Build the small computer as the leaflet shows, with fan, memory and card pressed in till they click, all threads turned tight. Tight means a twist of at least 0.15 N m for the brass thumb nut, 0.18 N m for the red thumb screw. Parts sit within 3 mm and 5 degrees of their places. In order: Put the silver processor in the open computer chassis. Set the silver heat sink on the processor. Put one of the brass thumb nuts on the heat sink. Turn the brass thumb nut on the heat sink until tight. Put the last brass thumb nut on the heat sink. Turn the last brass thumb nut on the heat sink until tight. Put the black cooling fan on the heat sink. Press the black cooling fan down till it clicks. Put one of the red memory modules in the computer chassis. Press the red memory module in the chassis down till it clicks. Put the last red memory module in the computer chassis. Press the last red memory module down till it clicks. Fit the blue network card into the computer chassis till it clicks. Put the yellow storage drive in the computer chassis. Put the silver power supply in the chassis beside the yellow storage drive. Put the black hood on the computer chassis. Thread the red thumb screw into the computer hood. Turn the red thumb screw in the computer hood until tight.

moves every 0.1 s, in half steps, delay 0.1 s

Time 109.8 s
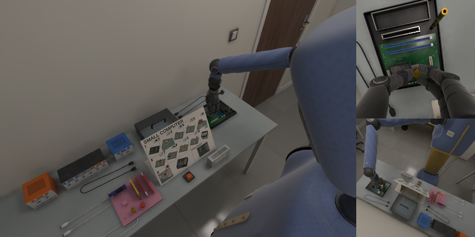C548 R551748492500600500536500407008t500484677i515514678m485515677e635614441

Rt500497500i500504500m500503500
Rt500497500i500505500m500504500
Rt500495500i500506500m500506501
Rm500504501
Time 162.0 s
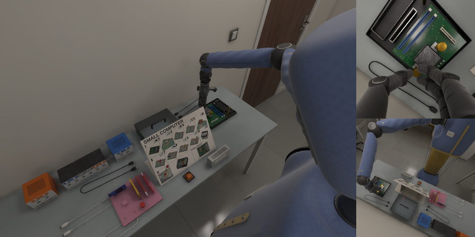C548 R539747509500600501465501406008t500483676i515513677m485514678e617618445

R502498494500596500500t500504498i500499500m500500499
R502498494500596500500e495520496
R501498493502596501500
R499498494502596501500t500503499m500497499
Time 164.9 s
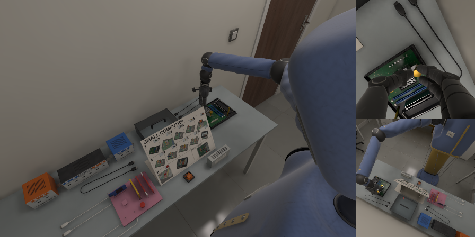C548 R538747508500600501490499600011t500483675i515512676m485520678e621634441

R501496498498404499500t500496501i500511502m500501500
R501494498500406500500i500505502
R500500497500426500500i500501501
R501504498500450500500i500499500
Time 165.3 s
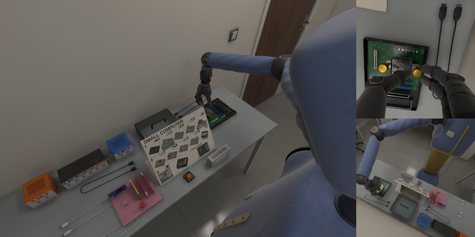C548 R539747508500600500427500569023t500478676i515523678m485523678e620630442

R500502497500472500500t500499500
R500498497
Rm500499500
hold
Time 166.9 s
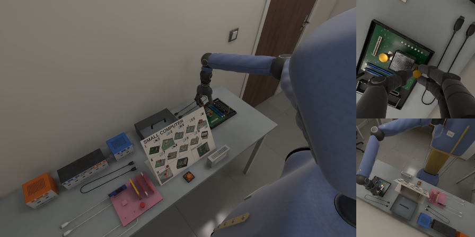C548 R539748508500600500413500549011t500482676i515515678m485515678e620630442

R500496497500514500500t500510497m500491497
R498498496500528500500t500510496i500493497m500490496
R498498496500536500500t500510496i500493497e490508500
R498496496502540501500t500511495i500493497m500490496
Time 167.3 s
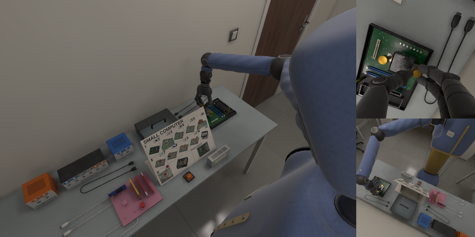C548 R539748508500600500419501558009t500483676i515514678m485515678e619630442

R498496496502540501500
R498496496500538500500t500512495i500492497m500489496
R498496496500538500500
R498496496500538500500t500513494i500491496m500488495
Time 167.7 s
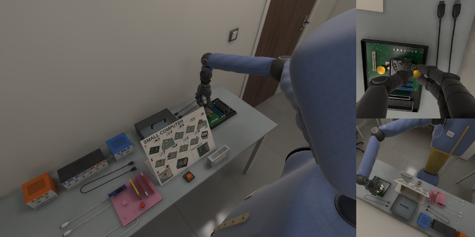C548 R539748508500600500439500579008t500484676i515514677m485514678e619632442

R498496496500536500500
R498496496501532498500t500515494i500490496m500486495
R500496497503518500500
R498496499502506501500t500516493i500489496m500485494
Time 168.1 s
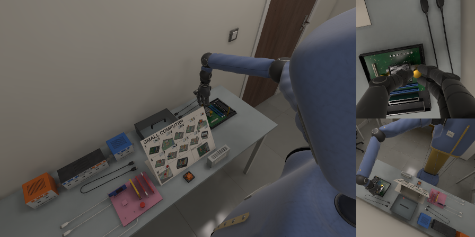C548 R539748508501600500462500593008t500484676i515514677m485514678e619633441

hold
Rt500518492i500488495m500484493
Rt500514494i500490496m500488495
R500496497500500500500t500505498i500497499m500496499
R500496497500496500500t500499500i500501500m500501500
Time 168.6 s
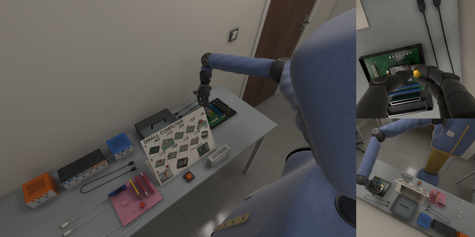C548 R539748508500600500464500593007t500484676i515514677m485514678e619633441

R500496497500482500500t500498500i500502500m500502500e493492502
R500496497500466500500t500497500i500504500m500503500
R501496498500446500500t500496500i500505500m500505500
R501496498500432500500t500495500i500506500m500507500
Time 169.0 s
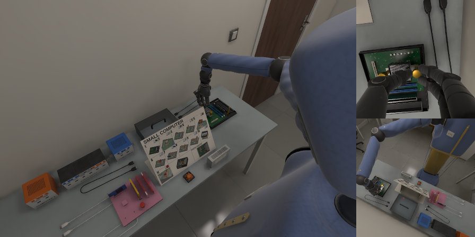C548 R539748508501600500452500588012t500481676i515516677m485516678e619632442

R501496498500446500500t500497500
R500496497500466500500i500503501m500503500
R500496497500472500500
R500496497500470500500
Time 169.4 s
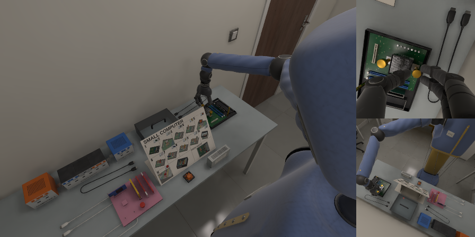C548 R539748508500600500422500562022t500477676i515521678m485522678e619630442

R501496498500480500500
hold
hold
hold
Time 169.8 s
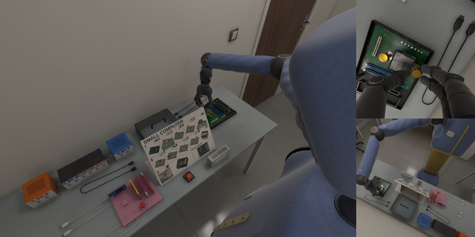C548 R539748508500600500413500550023t500477676i515522678m485522678e619629442

Rt500504501i500494500m500494500
R501496496502500501500
Rt500505500i500494500m500494500
Rt500506500i500494500m500494500
R500496497t500504499i500497499m500498499
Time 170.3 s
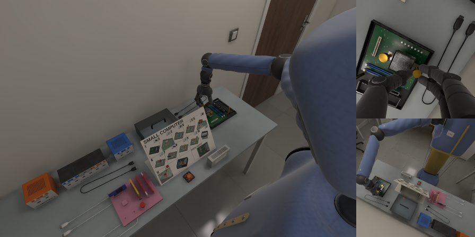C548 R539748508500600500413500550014t500481677i515517679m485517678e620629442

Rt500511495i500492496m500492496
Rt500519490i500486493m500486493
Rt500521490i500485494m500486494
Rt500524488i500483493m500484493
Rt500525487i500482492m500483492
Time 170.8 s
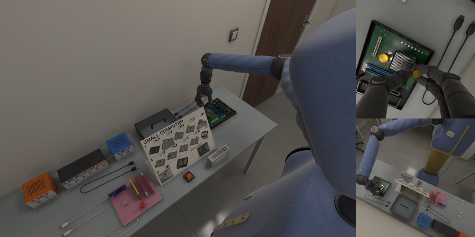C548 R539748508500600500414500550010t500482676i515515677m485515677e620629442

R498494499502502501500t500526486i500481492m500482492
R498494499502514501500
R498494496502528501500
R498494496502538501500
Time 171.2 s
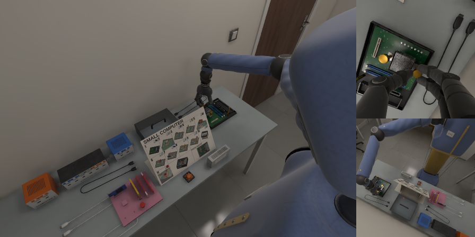C548 R539748508500600500415500552009t500483676i515514677m485514677e619630442

R500494497502540501500e494506501
R500494497502540501500t500524489m500481492
R498494499502542501500
R498494499500538500500
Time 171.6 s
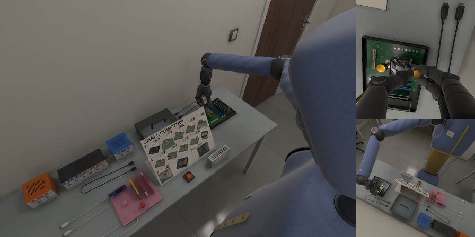C548 R539749508500600500435500576006t500485675i515513677m485514677e620631442

R500494497500532500500
R500494497500520500500
hold
hold
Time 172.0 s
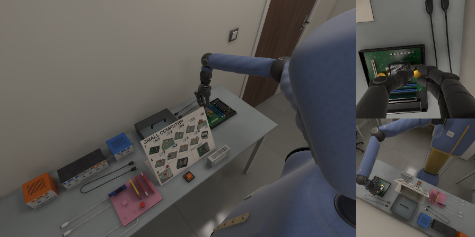C548 R539748508500600500454500589006t500485676i515513677m485514677e620632441

Rt500518491i500487494m500486494
Rt500506497i500495498m500495498
Rt500499500i500501500m500501500
R500494497t500498500i500502500m500502500
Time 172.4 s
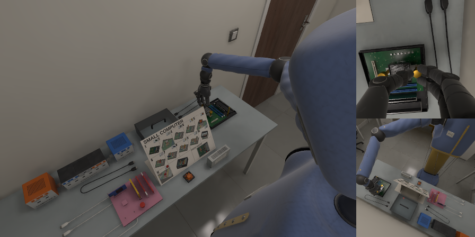C548 R539748508500600500454500589007t500484676i515513677m485514677e620632441

Rt500497500i500504500m500503500
Rt500497500i500504500m500504500
Rt500495500i500507500m500505500
Rt500497501i500507501m500505501
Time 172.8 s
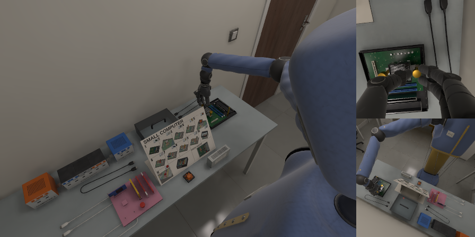C548 R539748508500600500454500589014t500480676i515517677m485517677e620632441

Ri500504501m500503501
Rt500499500
hold
R500496497
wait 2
R502474491t500491501i500508500m500509500
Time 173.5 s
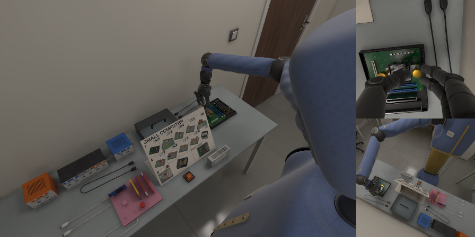C548 R539748508500600500454500589023t500477676i515522678m485522678e620632441

R508454484502498501500t500483501i500517500m500517500e520468504
R524452455503492503500t500480500i500520500m500520500e559458494
R541460425506484502500e590468481
R553472406507478503500e602474472
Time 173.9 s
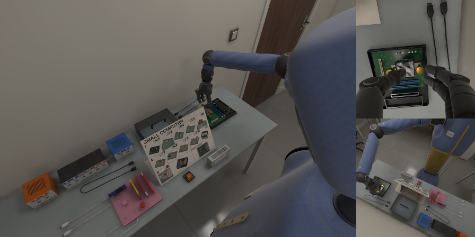C548 R540743506500600501453499588045t500466677i515533679m485533678e627626441

R555480403507476503500
R554486402507472503500
R552490401507470503500
R554490402509468502500
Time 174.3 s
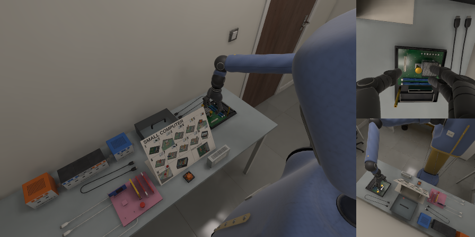C548 R553737484496600509437491577065t500455676i515543678m485543678e651620434

R554490402510466500500
R551492399508464499500
R546494396508464499500
R538492397507462498500
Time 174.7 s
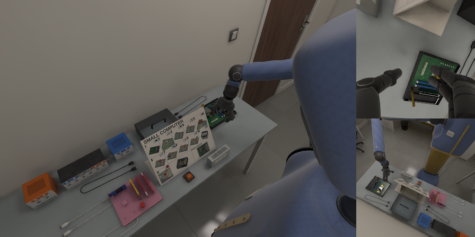C548 R565736463493599515420485558065t500455676i515543678m485543678e670615424

R529492392508462496500
R514492390507460495500
R499492391505460494500
R482492392503462493500
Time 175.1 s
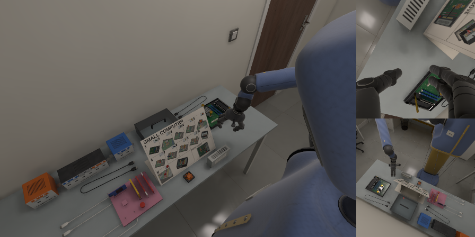C548 R572735443491598520408484535065t500455676i515543678m485543678e681611416

R464492396502460491500e474512523
R449492404498460490500
R434490413498462490500
R423492420496462489500
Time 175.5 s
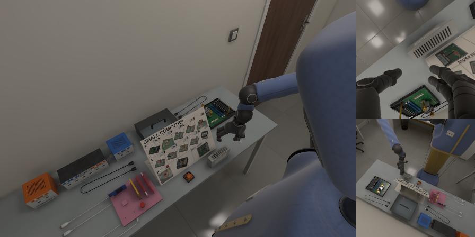C548 R565733418490598519401490501066t500455676i515543678m485543678e675615421

R416492426496462489500
R411492435493464489500
R408492438493466489500e369536553
R405494439492466491500e364526547
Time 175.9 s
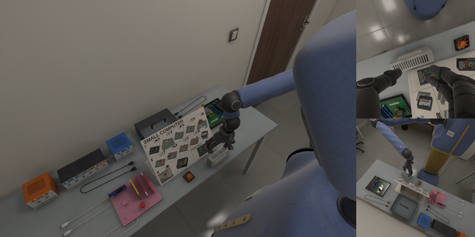C548 R548732402492599514404496473066t500455676i515543678m485543678e650626433

R405498439492468491500e358508545
R407502440491470492500e352480540
R409506441492472494500e350458535
R409516441492476494500e351452528
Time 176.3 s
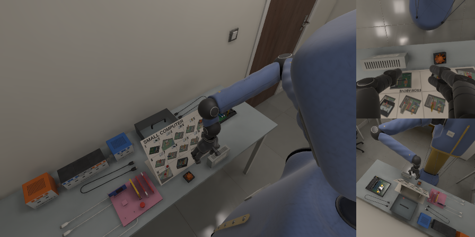C548 R528732389496600507414500450066t500455676i515543678m485543678e616628443

R415526446491478495500e361450516
R436540458494484498500e390460506
R459550472496490499500e432490499
R481548485497494500500e477516497
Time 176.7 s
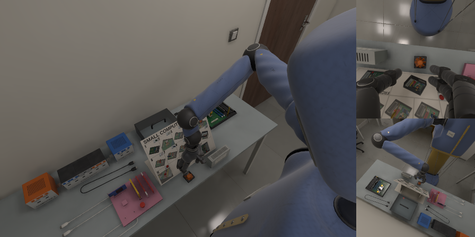C548 R512737378500600502422501437066t500455676i515543678m485543678e583618447

R495536496e505524497
R501520498e514518499
Re513508500
hold
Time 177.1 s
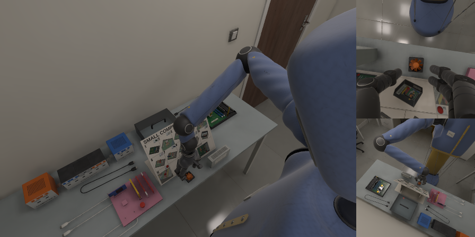C548 R508747376500600500425500434066t500455676i515543678m485543678e578621446

hold
hold
hold
R501508496
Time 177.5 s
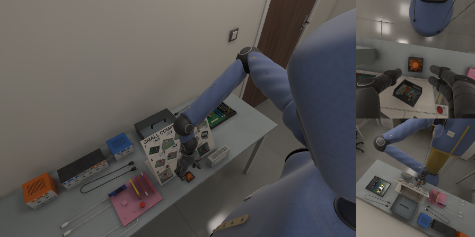C548 R508747376500600500425500434066t500455676i515543678m485543678e579621446

R502520494
R503534493
R503542493
R502542494e508526496
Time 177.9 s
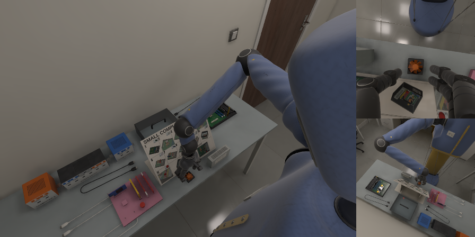C548 R508752375500600500425500434066t500455676i515543678m485543678e579625445

R500536497e508522496
R501526498500500500500e510516498
R503518497e511512499
R500508497e510506500
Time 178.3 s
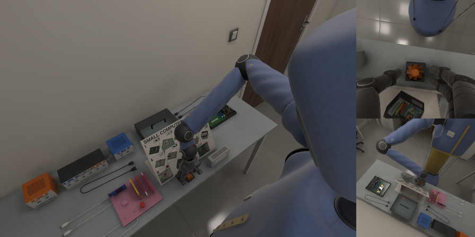C548 R508760375500600500425500434066t500455676i515543678m485543678e579630444

Re507502501
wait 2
Rt500504500i500496500m500496500
Rt500512500i500488500m500488500
Rt500512500i500488500m500488500
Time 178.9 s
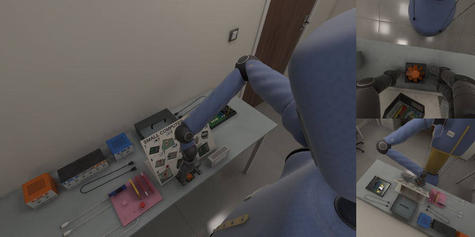C548 R509761375500600500425500434065t500455676i515543678m485543678e579631444

Rt500507500i500493500m500494500
Rt500505499i500496499m500496499
Rt500514496i500490497m500489497
Rt500523492i500483495m500482495
Rt500524492i500482495m500482495
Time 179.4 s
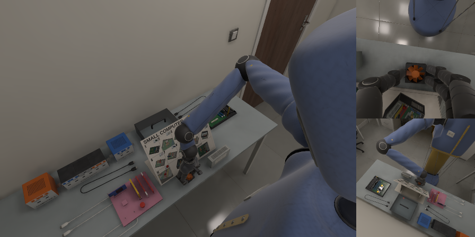C548 R509761375500600500425500434046t500465676i515534678m485533678e579631444

Rt500524492i500481495m500480495
hold
hold
R500478497
R501454498
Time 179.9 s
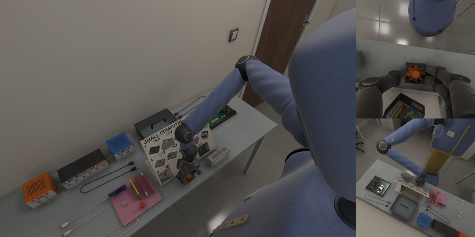C548 R509761375500600500425500434044t500466676i515533678m485533678e579631444

R507430501
R518416507500502500500e533444514
R543422520e565440515
R569438533e602448511
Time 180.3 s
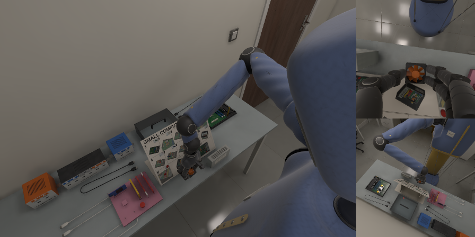C548 R512746376499600500424500435044t500466676i515533678m485533678e582622446

R586456544498500499500e630460502
R593470547e642468494
R596482547498502499500e643476482
R595486548501502498500e644482475
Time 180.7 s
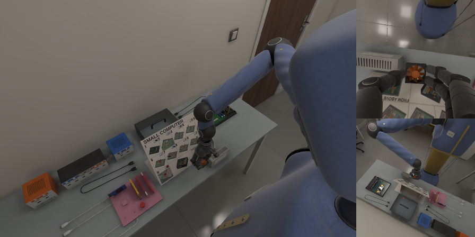C548 R528738385499600499424499435044t500466676i515533678m485533678e608612447

R595492548501502498500e645480468
R596496547
R593496550501502498500
R591498556
